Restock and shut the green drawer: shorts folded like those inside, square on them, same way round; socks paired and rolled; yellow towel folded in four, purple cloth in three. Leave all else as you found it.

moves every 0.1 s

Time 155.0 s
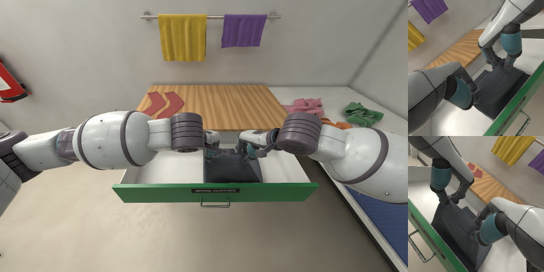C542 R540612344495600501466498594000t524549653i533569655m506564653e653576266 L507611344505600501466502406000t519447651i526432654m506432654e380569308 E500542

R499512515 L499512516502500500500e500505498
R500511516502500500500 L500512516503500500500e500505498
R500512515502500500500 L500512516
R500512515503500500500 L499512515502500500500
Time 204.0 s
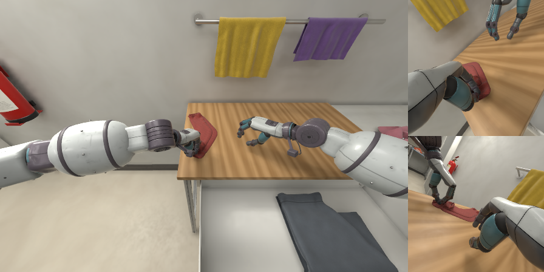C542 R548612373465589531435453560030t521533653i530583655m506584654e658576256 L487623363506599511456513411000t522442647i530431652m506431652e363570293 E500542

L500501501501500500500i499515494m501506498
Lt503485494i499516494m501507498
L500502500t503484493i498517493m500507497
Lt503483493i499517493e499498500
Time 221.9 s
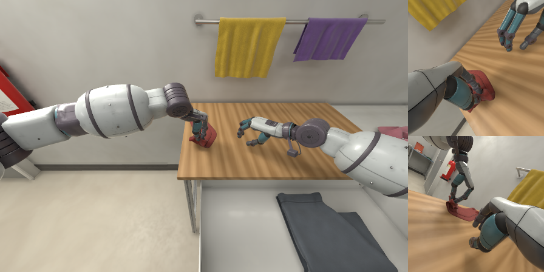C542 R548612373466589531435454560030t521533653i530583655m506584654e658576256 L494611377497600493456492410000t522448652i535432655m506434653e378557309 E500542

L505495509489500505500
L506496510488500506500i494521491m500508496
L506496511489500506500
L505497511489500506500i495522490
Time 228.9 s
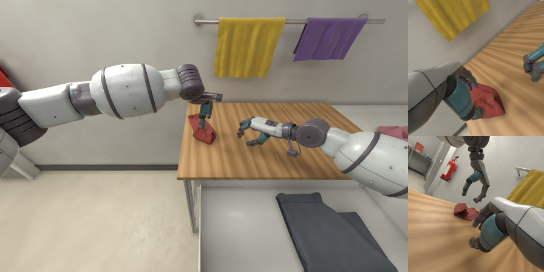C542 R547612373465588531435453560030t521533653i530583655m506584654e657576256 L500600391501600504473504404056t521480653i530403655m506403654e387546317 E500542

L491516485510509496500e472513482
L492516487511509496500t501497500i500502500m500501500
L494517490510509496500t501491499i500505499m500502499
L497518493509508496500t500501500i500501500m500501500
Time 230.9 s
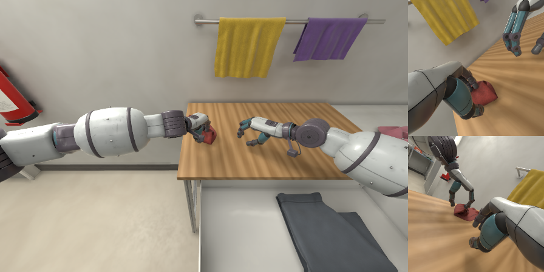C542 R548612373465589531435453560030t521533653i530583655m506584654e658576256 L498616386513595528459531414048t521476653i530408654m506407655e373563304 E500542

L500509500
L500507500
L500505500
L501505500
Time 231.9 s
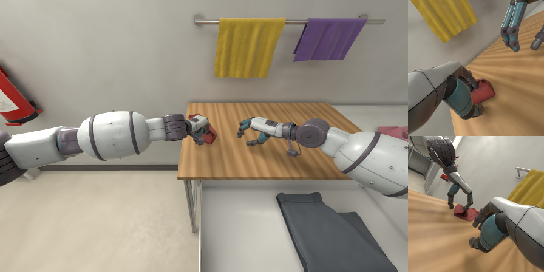C542 R548612373465588531435453560030t521533653i530583655m506584654e658576256 L498620386513595527459530414047t521475653i530408654m506407655e373565304 E500542

L501504501504500498500t500496500i500503500m500502499
L501504501505500498500t501486498i500509499m500505499
L501504503505500498500t502482497i500511498m500506499
L501504503504500498500t502475494i500516496m500510498
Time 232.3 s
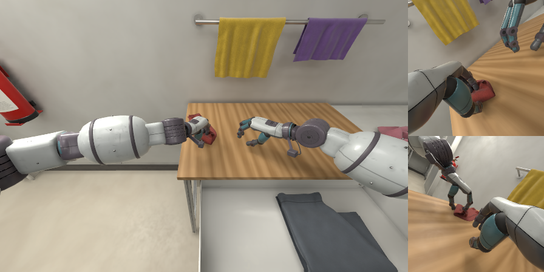C542 R548612373465589531435453560030t521533653i530583655m506584654e658576256 L499621387515593533460536416030t522464651i530416654m506412654e373569302 E500542

L500501502503500498500t502475492i500517495m501511497
L500500501503500498500t502481494i500514497m501510498
L500501501504499499500m500508499e499504498
L501501502504499499500t501489497
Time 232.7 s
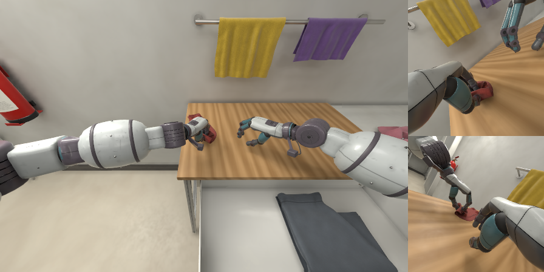C542 R548612373465588531435453560030t521533653i530583655m506584654e658576256 L499621388517592536461540417006t523450648i530424652m506421652e372571301 E500542

L501500502503500498500i499511497m500506499
L501501502503500498500t501489497m500506499
L500501502503500499500i499512497
L501502501503500499500t501488496m500506499
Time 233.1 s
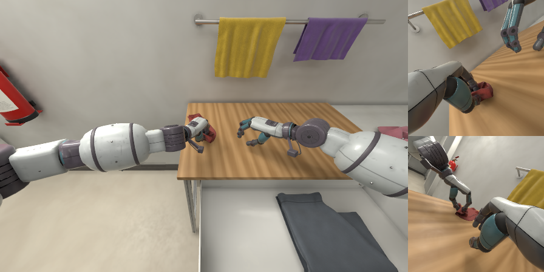C542 R548612373465589531435453560030t521533653i530583655m506584654e658576256 L499621389519589541462545419005t523450650i529425653m506425653e372573300 E500542

L501501502503500499500t501484494i500514496m501507498
L501501502503500498500t502482493i500516494m501508497
L501501502503500498500t502480492i500517494m501508497
L501502501503500499500t502479492i499518494m500508497
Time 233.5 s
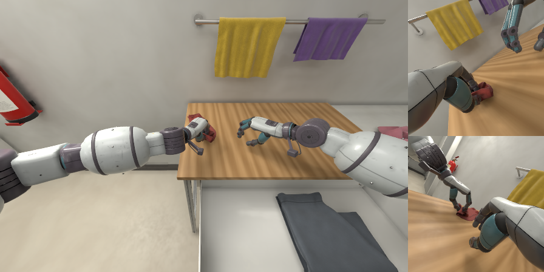C542 R548612373465589531435453560030t521533653i530583655m506584654e658576256 L500621389521587545463550421004t523450650i530426654m506426653e372576299 E500542

L501501502503500499500t502478491i499518493m500509497
L500502501503500498500i499519493
L500502500503500498500t502477490i500520492m500510496
hold
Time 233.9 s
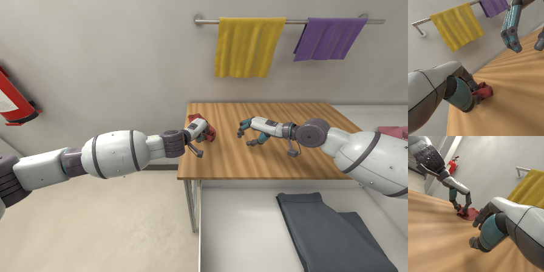C542 R548612373465589531435453560030t521533653i530583655m506584654e658576256 L500621390523584548465554423003t523450650i529426654m506427654e372579297 E500542

L500501500501500500500
Lm501509496
hold
hold
hold
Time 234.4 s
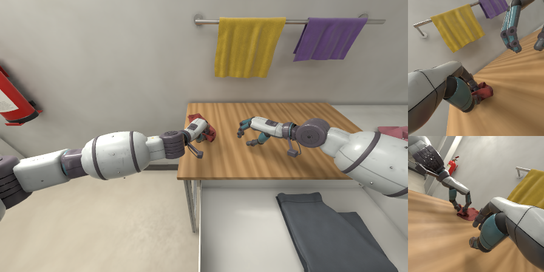C542 R548612373465589531435453560030t521533653i530583655m506584654e658576256 L500621390523584549465554424003t523450650i530426654m505427654e372580297 E500542

L499497499499500501500
L499494497497500501500
L499493494497500501500
L500494492497500502500
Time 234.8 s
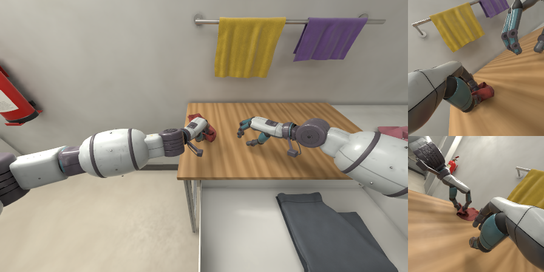C542 R548612373465589531435453560030t521533653i530583655m506584654e658576256 L499619388522586547464552422003t523450650i530426654m506427654e371577297 E500542

L501496488497500502500
L502497485497500501500e498493501
L503499479497500501500e498495500
L505498475497500501500e498497499
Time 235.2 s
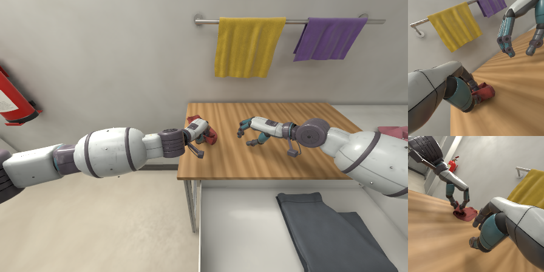C542 R548612373465589531435453560030t521533653i530583655m506584654e658576256 L500618382520588543463548420003t523450650i530426654m506427654e370575298 E500542

L505500472497499501500e499500499
L506499471497499501500e501501500
L506500472497500502500e501501500
L506499475497500502500e501500501
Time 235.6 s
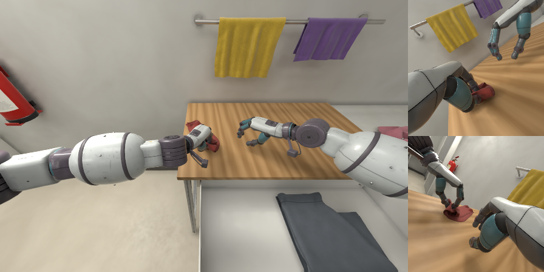C542 R548612373465588531435453560030t521533653i530583655m506584654e658576256 L502618369518590540463544418003t523450650i530426654m506428654e370575297 E500542

L505499480e502500502
L504499485497499502500
L503496493492498504500
L503492497487496505500t502476490
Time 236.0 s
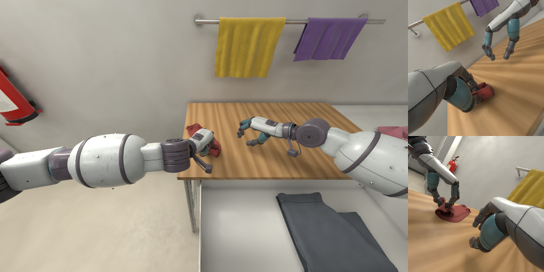C542 R548612373465589531435453560030t521533653i530583655m506584654e658576256 L504618363515593534463537415003t523450650i530426654m506428654e372574299 E500542

L503488500484495506500m501509496
L503487500485496506500i499520492
L502490500491498504500e511482514
L500496500496499502500
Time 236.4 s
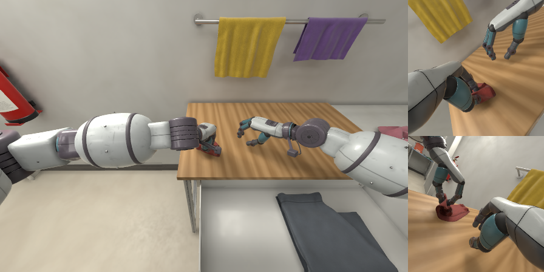C542 R547612373465589531435453560030t521533653i530583655m506584654e658576256 L504614362507598518466519408003t523451651i529426654m506428654e377566307 E500542

Lm500509496
hold
L500500501499499501500
L501497506494496502500
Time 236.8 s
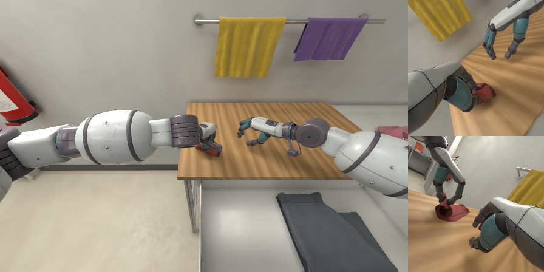C542 R548612373465589531435453560030t521533653i530583655m506584654e658576256 L504613362506599515467516407003t522451651i528426654m505428653e378565307 E500542

L501493510489493503500
L500491513485491504500t503475489
L500492513484491504500
L500495513485491504500
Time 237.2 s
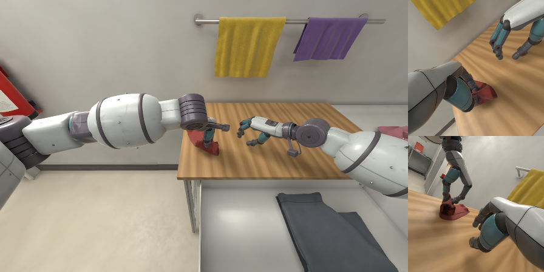C542 R548612373466589531435454560030t521533653i530583655m506584654e658576256 L504611366500600496478496403003t522451651i528427654m505428653e385561313 E500542

L499496513486491504500e521489514
L498498512486491503500m501509496e517491511
L498499512487490501500e513495508
L497501513488490500500
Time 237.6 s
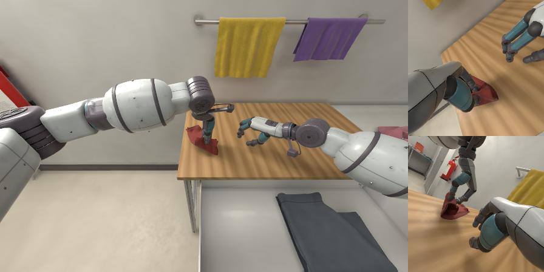C542 R548612373466589531435454560030t521533653i530583655m506584654e658576256 L503610370499597475491475404003t522451651i528427654m506429653e392558318 E500542

L496502513489491501500
L496502513489491501500
L496503513489491500500i501520493
L496503512489491500500
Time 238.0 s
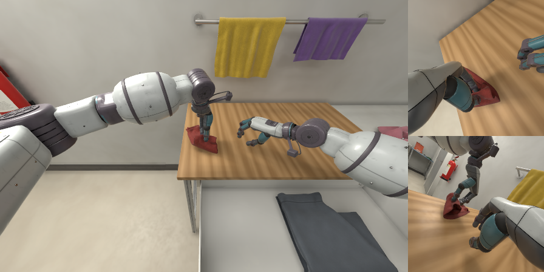C542 R548612373466589531435454560030t521533653i530583655m506584654e658576256 L502610375503591459504459409003t522451651i529428654m506429653e398558321 E500542

L495503512489491500500t503474489
L495503512490491500500i499519492m501510496
L495504511491492499500t503472488
L495505511491492498500
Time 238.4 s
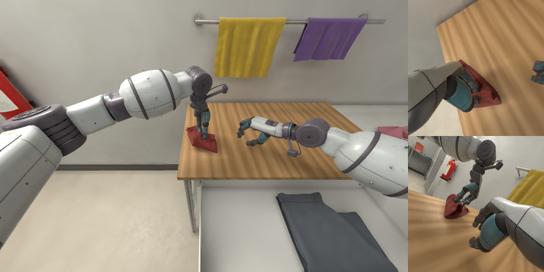C542 R548612373466589531435454560030t521533653i530583655m506584654e658576256 L500611379509584447514447417003t522452652i530429654m506429653e402560322 E500542

L495506511491492498500i499519492
L495507511491492498500
L495508510492492498500
L494508510492492498500e505503501
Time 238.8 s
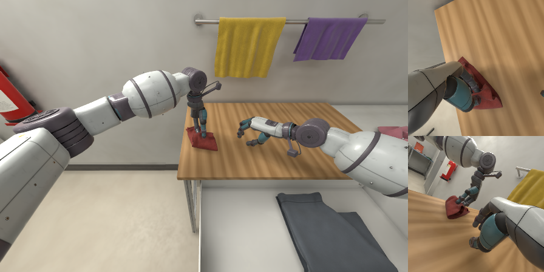C542 R548612373466589531435454560030t521533653i530583655m506584654e658576256 L498614383520575437522434428003t522452652i531429654m506429653e406562323 E500542

L494508509492492498500e506502502
L497505506495495498500
L499502502498498499500
hold
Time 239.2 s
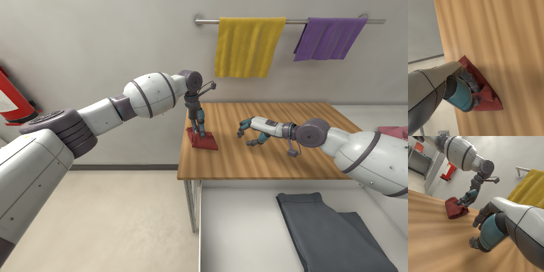C542 R548612373465589531435454560030t521533653i530583655m506584654e658576256 L497616386527569433526428436003t522453652i531430654m506430653e407563323 E500542

hold
L500501502
L499502504
L498502504
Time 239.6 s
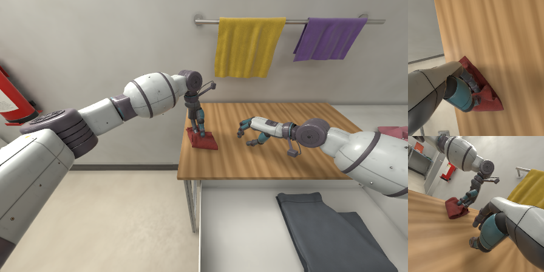C542 R548612373465589531435453560030t521533653i530583655m506584654e658576256 L497616387527569433526428436003t522453652i531430654m506430653e408563324 E500542

L498501504t503472488m500509496
Lt502481493i499512496m500505498
L499500502t500499499i499499499m500496500
Lt500511501i499490501m500490501
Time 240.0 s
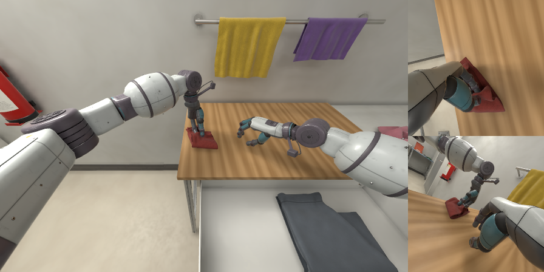C542 R548612373465589531435453560030t521533653i530583655m506584654e658576256 L496617388527569433526428436004t522453652i531429654m506428654e408563324 E500542

L500499501t500513502i499489501m500490501
Lt500514501i500490501m499491500
L500498501t500506500i500496500m500497500
Lt500501500i500499500
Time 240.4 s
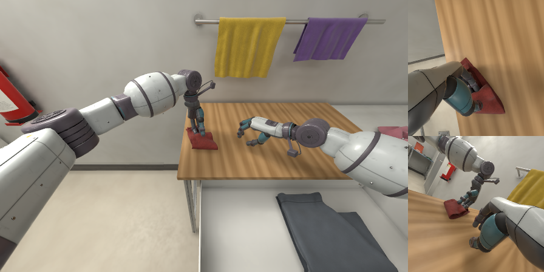C542 R548612373465589531435453560030t521533653i530583655m506584654e658576256 L496616388527569433526428436029t522467653i530417655m506417654e408563324 E500542

L499498501i500501500m500501500
L499498501m500501500
L499497502t500501500i500499500m500499500
L498496504502500501500
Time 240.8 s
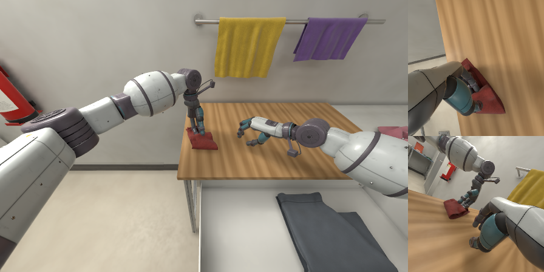C542 R548612373465589531435453560030t521533653i530583655m506584654e658576256 L496615389527569433526428436027t522466653i530418655m506418654e408563324 E500542

L497494506505500502500
L496492510506500502500
L495490511506500502500
L495490510506500503500
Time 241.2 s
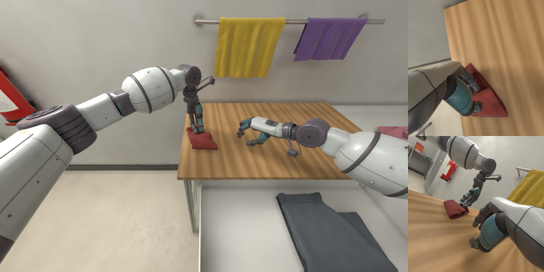C542 R548612373465589531435453560030t521533653i530583655m506584654e658576256 L494612393525575439528434430030t522467653i530417655m506417654e408560324 E500542

L497489507507500503500t500502500i500499500m500498500
L500488502510502504500t500505500i500495500m500495500
L502488496514503505500t500508500i500492500m500492500
L503488491517503505500t500510500i500490500m500490500e482488495
